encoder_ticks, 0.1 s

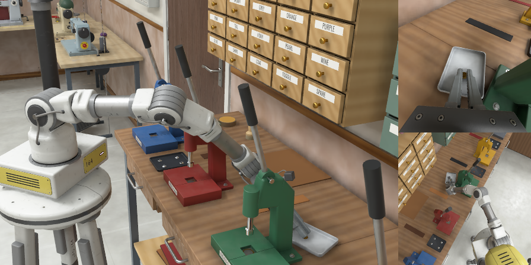R joints -2 77 34 73 58 -48 119, 736 165 21, 74 -21 -64, -26 -96 0, 9. Torso joints 418. Camera 871 -983 824, -34 85 -40, 93 37 0
2025,2930,2435,2877,2706,1500,3404,9,418

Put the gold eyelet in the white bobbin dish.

2024,2931,2435,2876,2705,1500,3405,20,417
